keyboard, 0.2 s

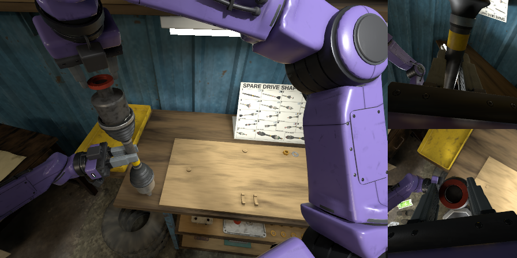R -192 168 320, -29 84 45, 83 -1 56, 48. L -184 424 319, 97 -2 25, -25 0 97, 25. Base. Head -23 45. Camera 714, 0 71 71, 100 0 0

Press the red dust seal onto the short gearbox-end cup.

R> f5 x8 L> x10
